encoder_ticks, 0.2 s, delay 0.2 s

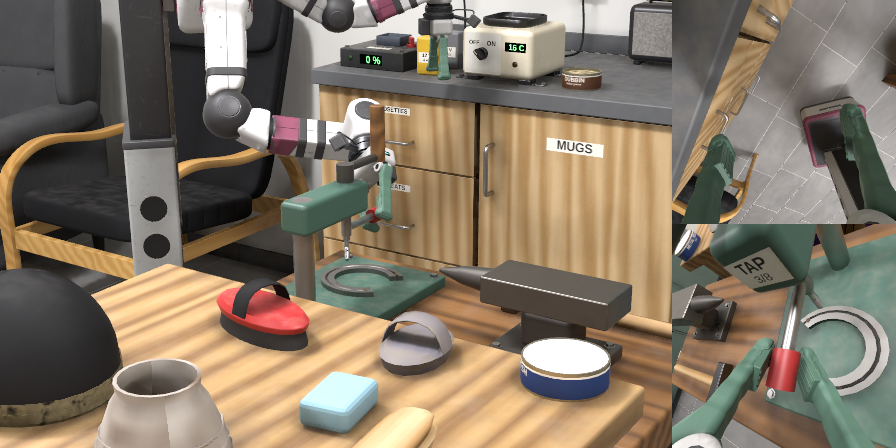R joints -11 31 91 -24 -86 -25, 264 -589 842, -5 -81 -58, -51 52 -68, 20. L joints 53 6 63 11 -113 13, 562 212 928, 0 0 -100, 0 -100 0, 100. Torso joints 787. Camera -48 -2283 1395, 14 94 -31, 99 -15 -3
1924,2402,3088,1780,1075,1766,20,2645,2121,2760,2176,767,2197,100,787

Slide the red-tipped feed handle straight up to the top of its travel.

1920,2368,3173,1736,1004,1730,50,2638,2131,2769,2188,767,2192,100,787
